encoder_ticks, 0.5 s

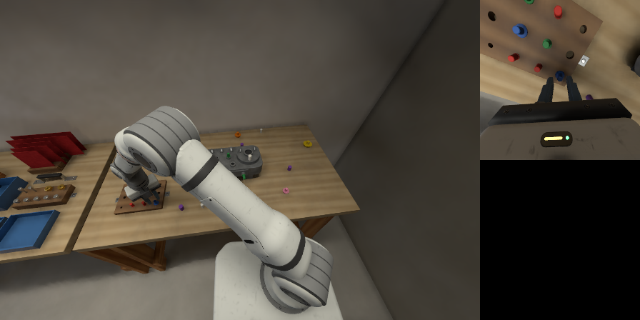R joints -58 46 91 0 44 23, 371 503 55, -1 -1 -100, 58 -82 1, 26. Torso joints 557. Base. Head -3 49. Camera 1 146 725, 65 -3 -76, -5 -100 0
1385,2566,3082,2048,2552,2310,26,557,0,0,2048,2015,2610

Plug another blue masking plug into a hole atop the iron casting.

1386,2591,3080,2048,2529,2309,26,557,0,0,2048,2015,2610
